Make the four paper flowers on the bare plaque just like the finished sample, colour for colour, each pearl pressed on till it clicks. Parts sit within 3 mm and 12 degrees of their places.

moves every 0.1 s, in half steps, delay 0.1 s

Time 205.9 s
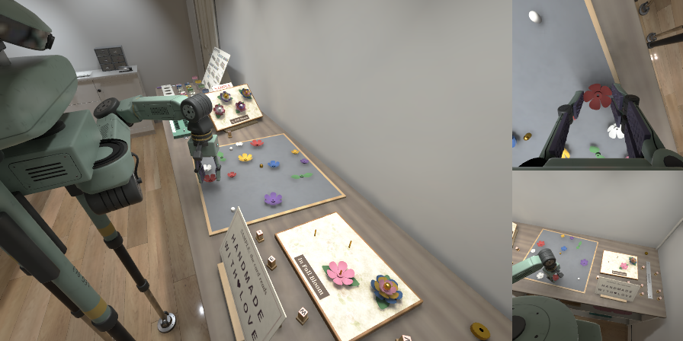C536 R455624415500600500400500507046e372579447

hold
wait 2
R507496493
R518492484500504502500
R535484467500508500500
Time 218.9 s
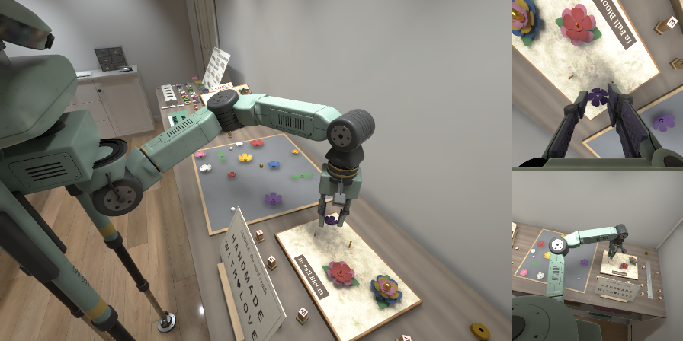C536 R544616352500600500404500527033e477566412

R501502398498480500500
R501508418498484500500
R500512434500486500500
R500514458500492500500
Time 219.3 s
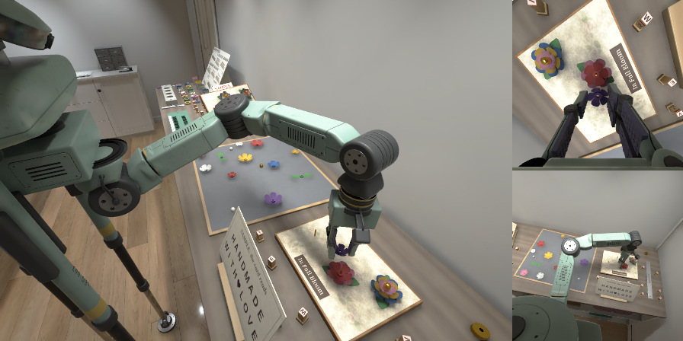C536 R544617331500600500401500513033e485565399

R500514478
R501510494
hold
hold
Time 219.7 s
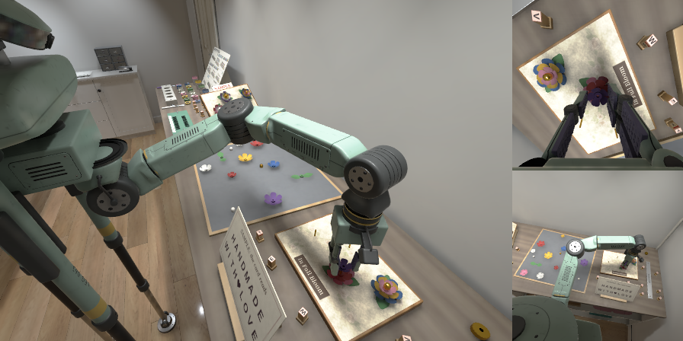C536 R544619325499600500400499509033e487566394

hold
R500508502
R500514502
R500514502500498500500
R500510500
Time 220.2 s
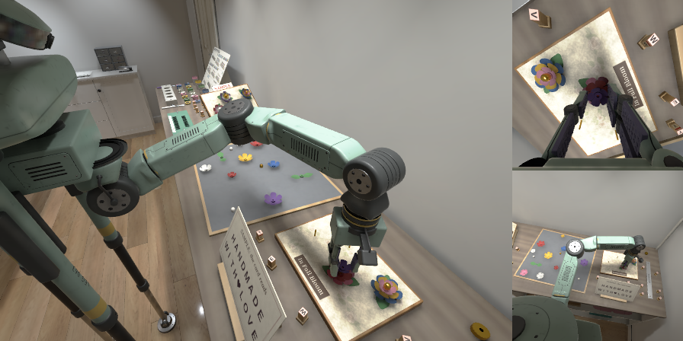C536 R544621325500600500400500510033e487566395

R500508500
R500510500
R500510500
R500508500
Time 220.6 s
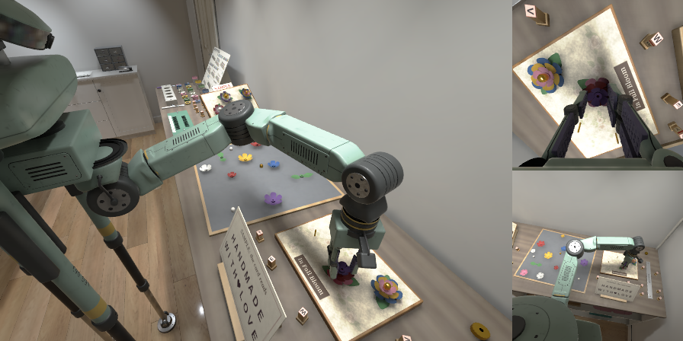C536 R544623325500600500400500509033e487567395

R500504500
hold
hold
R500500500500500500509
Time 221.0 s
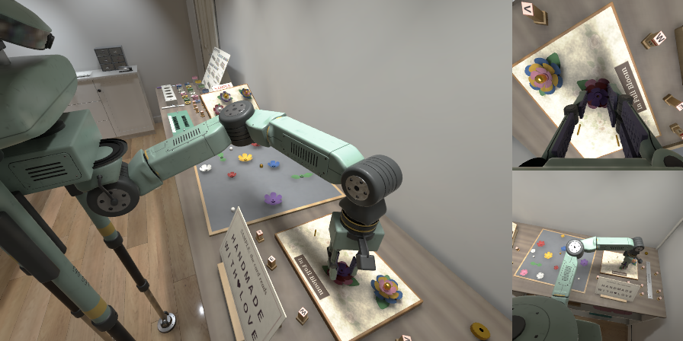C536 R544624325500600500400500509033e487568395

hold
hold
hold
hold
